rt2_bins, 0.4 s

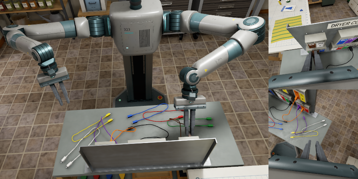R 527 -384 226, 29 10 -95, 34 -94 0, 22. L 705 200 171, 57 0 -82, 0 -100 0, 11. Base. Camera 1130 -25 1002, -64 -1 -77, 4 100 -5

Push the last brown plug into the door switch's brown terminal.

0 128 128 128 128 128 128 212 129 129 127 128 128 128 255 128 128 128
